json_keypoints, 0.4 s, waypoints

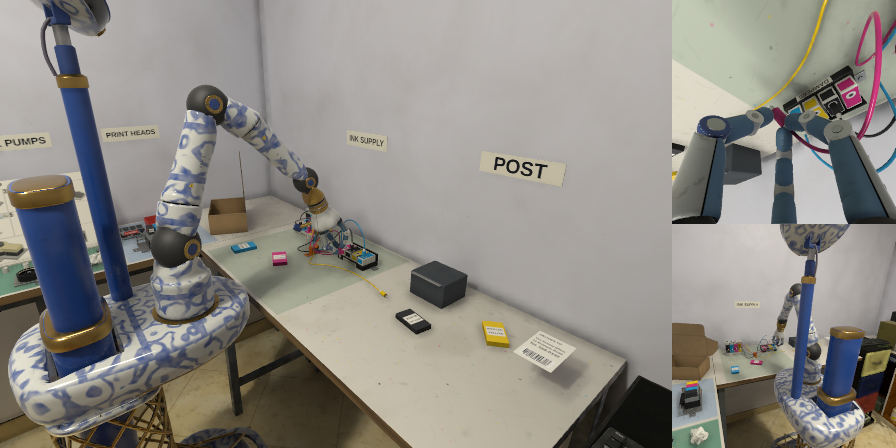R 538 -11 102, 41 -8 -91, 85 41 35, 11, tips 0 -21 146, 8 5 144, -9 5 144. Base. Camera -145 -893 602, 57 74 -36, 79 -61 0
{"arm": {"points": [489.3, -1.5, 210.7, 525.2, -17.2, 96.2, 551.7, -4.5, 107.1], "thumb": [0.0, -21.3, 146.4], "index": [8.0, 5.1, 144.2], "middle": [-8.8, 5.3, 144.4]}, "base": [0.0, 0.0, 0.000]}

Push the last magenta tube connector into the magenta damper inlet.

{"arm": {"points": [490.3, 41.5, 188.2, 564.6, 40.4, 93.5, 579.3, 41.9, 107.1], "thumb": [0.0, -21.4, 146.4], "index": [-4.0, 4.6, 138.4], "middle": [3.4, 4.7, 138.5]}, "base": [0.0, 0.2, 0.000]}
